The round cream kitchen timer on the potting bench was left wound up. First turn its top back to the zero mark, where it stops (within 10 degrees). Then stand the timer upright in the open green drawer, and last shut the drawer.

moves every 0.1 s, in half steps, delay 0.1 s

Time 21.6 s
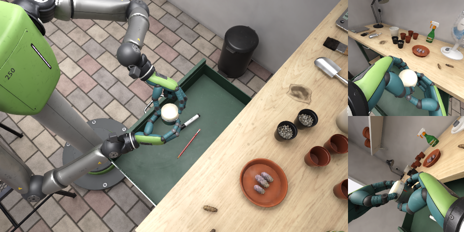C567 R494705334559492581581499441055t515511624i521581625m504581625r488573622l472575609e372736280 L495695336510577437401500485054t515488624i524420625m507418626r490457556l478458551e463694441

R499504498500508500500 L499496503502486499500
R499504498500504500500
hold
hold
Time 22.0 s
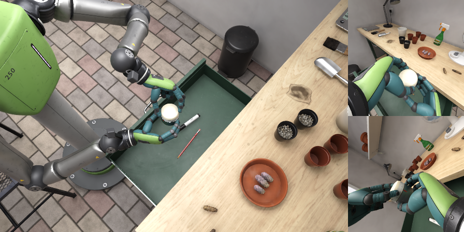C567 R494705334564491576576500436055t515510624i521580625m504581625r488573622l472575609e370740288 L495695336517577438403500474054t517488624i524420625m507418626r490457556l478458551e464695437

hold
Re504494480
Re509488463 Lt502463490
R501502497e511484457
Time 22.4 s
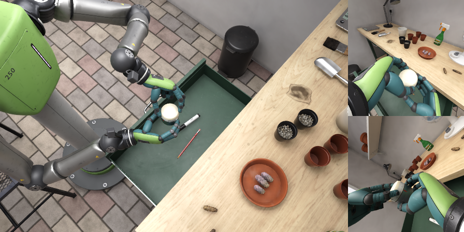C567 R494705334564491576576500435055t515510624i521580625m504581625r488573622l472575609e370739287 L495695336517577438403500474054t517488624i524420625m507418626r490457556l478458551e464695437

Re513482457
Re514480454
Re516478453
R500502500501502502500 L499496503500496500500
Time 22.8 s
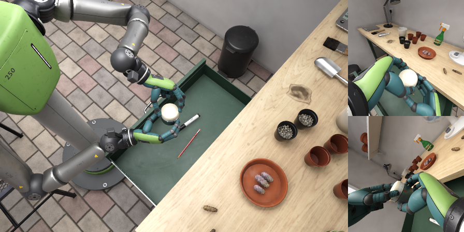C567 R494705334564491576576500435055t515510624i521580625m504581625r488573622l472575609e372736278 L495695336517577438403500474054t517488624i524420625m507418626r490457556l478458551e464695437

R498502501501508502500e498502505 L499496503500488500500
R498504501500512500500e491512524 L497496503500482500500
R498504501500512500500e490514531 L498496501500480500500
R498504501500512500500 L498496501500480500500
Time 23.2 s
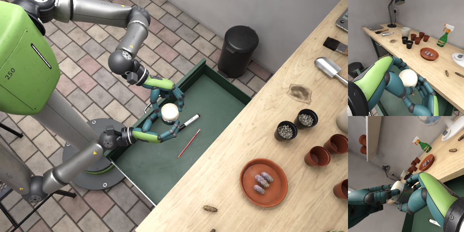C567 R494704334568491573573500432055t514510624i521580625m504580625r488573622l472575609e373735278 L495695336522576439406500466054t516488624i524420625m507418626r490457556l478458551e464695434

R497504499501512502500 L496496502502480499500e508494474
R498504501501512502500 L497496503502480499500
R500504500500512500500 L499496503500480500500
R500504500500514500500 L499496503500480500500
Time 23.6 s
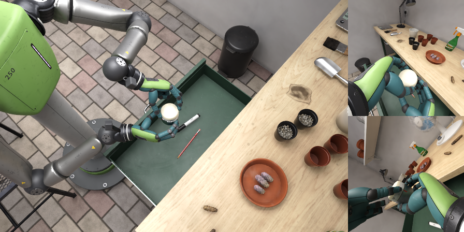C567 R494704334574491567567500426055t514510624i521580625m504580625r488573622l472575609e371738285 L494695336531576443412500453053t514488624i524421625m507418626r490457556l478458551e465695428

R497504499500514500500e496508526 L498498501502480499500
R499498503500494500500e504496485 L499500498500508500500t508464491i497514497m499520495
Rt504537492e506494480 Lt503473492i500509498m498521495
Rt507536492r501494499 Lt500491498i501504500m499512498
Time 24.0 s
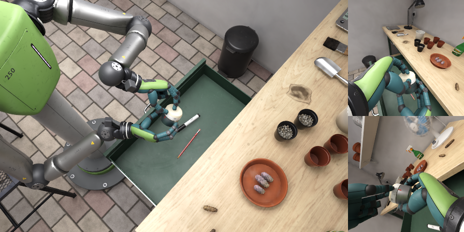C567 R494706333577492563563500422055t512511624i520580625m503581626r487575622l472575609e370739288 L494694336535576445415501447014t518462619i522438623m507428623r490457556l478458551e466695425

Lt498499501i501500501m499508499r500500501
L498512496t497509504i501495502m499502501l501501501
L500508500498502505500t497512504i500493502m499499501r500501502
Rt509537492i500480497 L504500505492506510500t496523506i501483503m500488503r500502503l500501501
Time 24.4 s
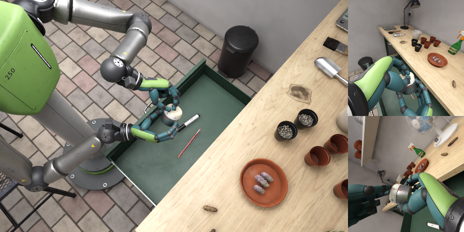C567 R493706334576493565565500424055t511511624i520580625m503581626r487575622l472575609e370739287 L495693336534575444414501449006t519457619i523439623m506434623r490457557l478459552e466695426

L508496507487508515500t498533504i501473502m500478503r500503505l501501505
L509496509485508516500t499533501i501474500m500476501r500501506l500501504
L506498508486508513500i500484499m500483499r500500505
Rt502537491m501487497r500499500 L506500508488508512500m500492499r500499503l500500502
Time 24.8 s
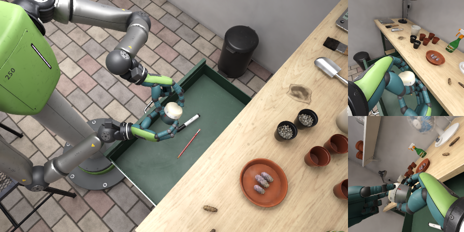C567 R494705334576492565565500424055t517510624i521580625m503580626r487572621l472575609e371739287 L496692337525573436413489453065t515492625i524412626m506412626r490460562l479460556e464696430

L506500508487508510500t500503500m500498500r500500502
L507500510487506510500l500500502
Rt501537492 L507500510487504510500
L506500508487506510500
